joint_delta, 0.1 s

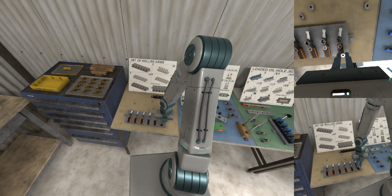R joints 13 31 14 138 -29 14 40, 394 -1 50, 0 0 -100, -21 -98 0, 14. Torso joints 549. Base. Head -4 48. Camera 1 145 756, 67 -5 -74, -7 -100 0

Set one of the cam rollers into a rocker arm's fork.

R458508470521492467527496 B500500500
